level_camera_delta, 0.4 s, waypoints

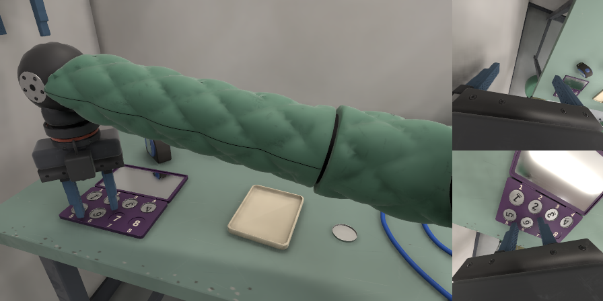R -216 306 372, 0 100 0, 93 0 36, 40. L -449 72 684, 0 100 0, 97 0 -25, 110. Camera 1131, -1 49 87, 100 1 0

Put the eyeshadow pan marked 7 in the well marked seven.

R622450548500504500500 L501500500500500500500
